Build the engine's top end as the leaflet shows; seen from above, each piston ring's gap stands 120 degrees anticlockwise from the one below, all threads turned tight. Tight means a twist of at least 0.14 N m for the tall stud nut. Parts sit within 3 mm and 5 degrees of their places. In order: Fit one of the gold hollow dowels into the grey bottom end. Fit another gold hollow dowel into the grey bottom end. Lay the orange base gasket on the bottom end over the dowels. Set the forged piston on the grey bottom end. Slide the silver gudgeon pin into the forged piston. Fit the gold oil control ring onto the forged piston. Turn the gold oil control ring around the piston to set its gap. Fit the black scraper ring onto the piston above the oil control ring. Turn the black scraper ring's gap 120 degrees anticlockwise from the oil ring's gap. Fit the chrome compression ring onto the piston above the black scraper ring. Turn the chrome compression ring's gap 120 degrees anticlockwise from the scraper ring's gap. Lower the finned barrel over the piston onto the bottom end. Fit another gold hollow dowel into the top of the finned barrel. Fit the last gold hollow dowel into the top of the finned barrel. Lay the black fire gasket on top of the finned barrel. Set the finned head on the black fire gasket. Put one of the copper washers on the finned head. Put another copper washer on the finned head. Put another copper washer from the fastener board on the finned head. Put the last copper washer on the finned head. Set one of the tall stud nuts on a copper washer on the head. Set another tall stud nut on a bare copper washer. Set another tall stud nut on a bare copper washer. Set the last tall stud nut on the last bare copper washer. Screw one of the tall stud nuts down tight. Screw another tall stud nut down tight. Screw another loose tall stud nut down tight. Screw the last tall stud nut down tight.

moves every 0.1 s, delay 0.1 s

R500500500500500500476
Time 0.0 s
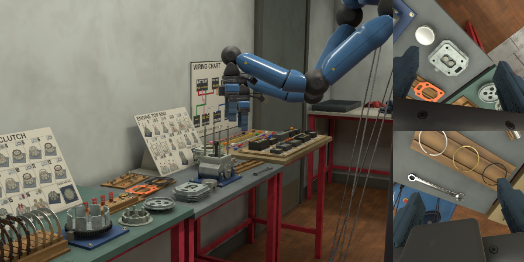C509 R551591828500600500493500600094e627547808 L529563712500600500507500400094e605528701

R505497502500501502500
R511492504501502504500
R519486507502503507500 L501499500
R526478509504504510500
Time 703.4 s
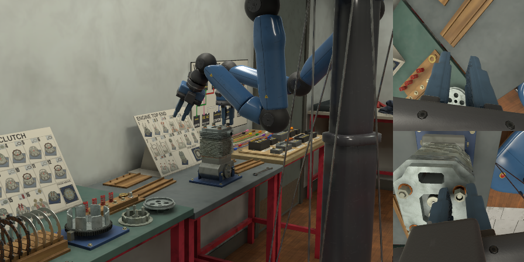C509 R530578779499600500598501479021e598531736 L480561709457585530590542509022e561553653

R500500500500444500500
R501500500500443500500
R501499500500443500500
R500499499500443500500
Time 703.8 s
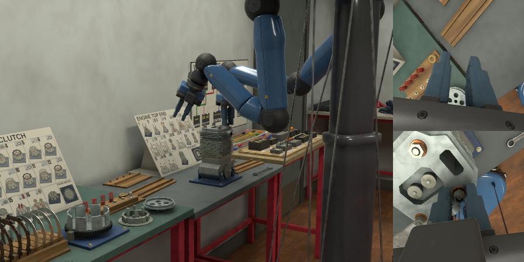C509 R530578779500600500579500561021e597531736 L480561709457585530590542509022e561553653

R500500500500443500500
R500500500500443500500
R500500500500444499500
R500500500501444500500
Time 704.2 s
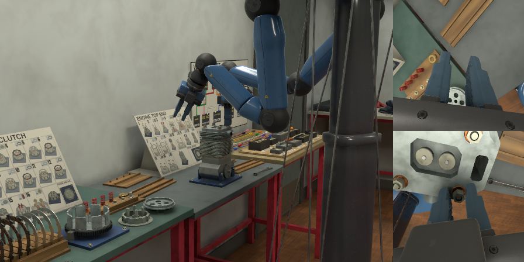C509 R530578779499600500504500600021e598531736 L480561709457585530590542509022e561553653

R500499500501443500500
R500499500500443500500
R500500499500443500500
R501500500500443500500
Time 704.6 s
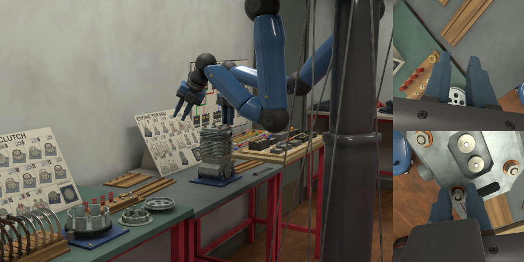C509 R530578779500600500426499567021e597531736 L480561709457585530590542509022e561553653

R500500500500443499500
R500500500501444500500
R500499500500448500479
R500499500500467500500
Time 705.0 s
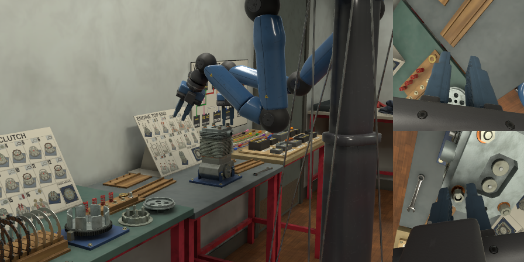C509 R530578779500600500400500497021e598531736 L480561709457585530590542509022e561553653

hold
hold
hold
R500500499500500500500
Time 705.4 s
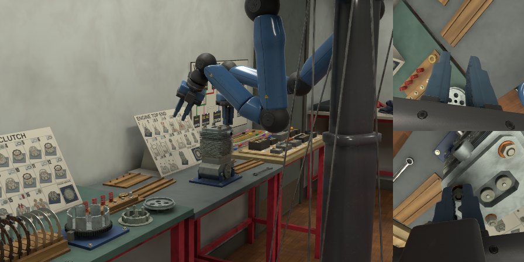C509 R530578779500600500409500459012e597531736 L480561709457585530590542509022e561553653

R500500499500504500500
R500500499500524500500
R500500499500546500500
R500500499500555500500
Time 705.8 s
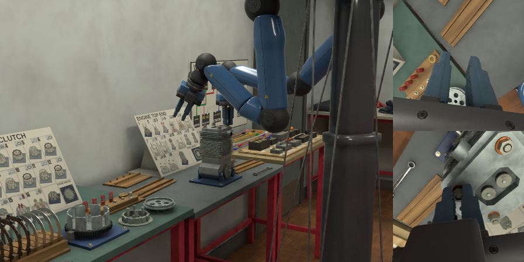C509 R530578779500600501403500474012e597531736 L480561709457585530590542509022e561553653

R500500499500556500500
R500500499500556500500
R499500499500557501500
R499500500500557501500
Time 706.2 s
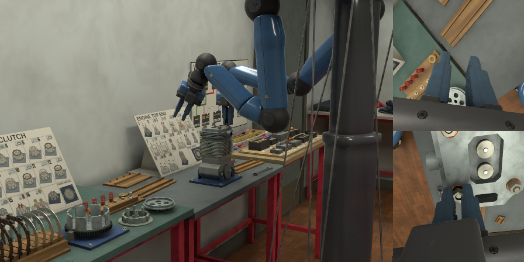C509 R531578779500600501417500556012e597531736 L481561709457585530590542509022e561553653

R499500500500557501500
R499500500500556501500
R499500500500556501500
R499500500500557501500
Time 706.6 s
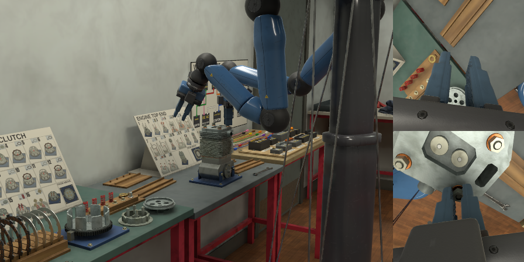C509 R531578779500600501489499599012e597531736 L481561709457585530590542509022e561553653

R499500500500557501500
R499500500500557501500
R499500500500557501500
R499500501500557501500
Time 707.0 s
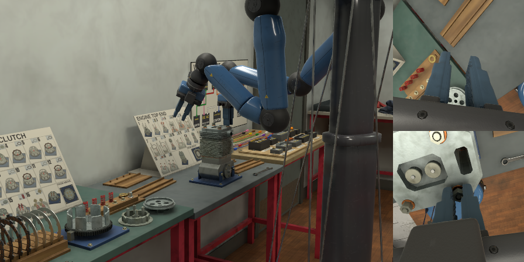C509 R531578778500600501570500572012e598531736 L481561709457585530590542509022e561553653

R499499501500556501500
R499499501500556501500
R499499501500557501500
R500499501500557501500
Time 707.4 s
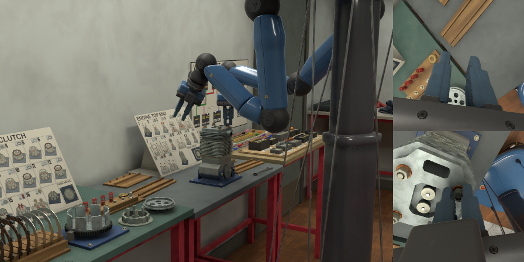C509 R530578778500600500600500493012e597531736 L480561709457585530590542509022e561553653

R500499501500557501500
R500499501500557500500
R500499501500557500500
R500499501500557500500
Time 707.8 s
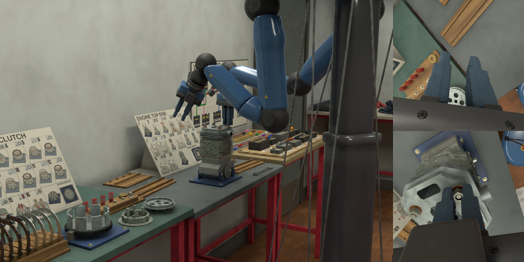C509 R530578778500600500559500419012e597531736 L480561709457585530590542509022e561553653

R500499500500553500500
R500499500501532500500
R500499500500511500500
hold
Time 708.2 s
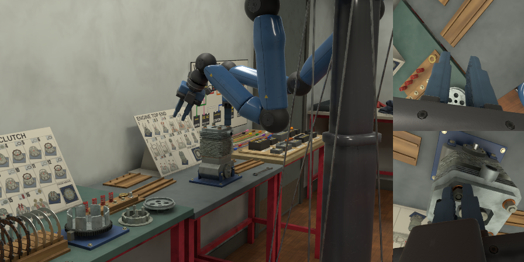C509 R530578779500600500492500400012e597531736 L480561709457585530590542509022e561553653

hold
R500499500501500500510
R500499500500500500509
hold
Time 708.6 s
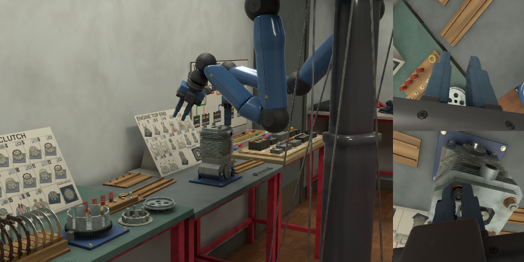C509 R530578779500600500489500401012e597531736 L480561709457585530590542509022e561553653

hold
hold
hold
R501500500500496500500
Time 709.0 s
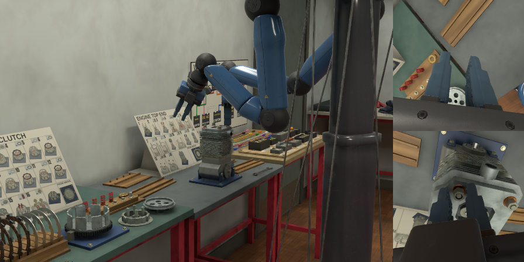C509 R530578779500600500490500401021e597531737 L480561709457585530590542509022e561553653

R501501500500475500500
R500501500500454500500
R500500499500445500500
R500500499500444500500
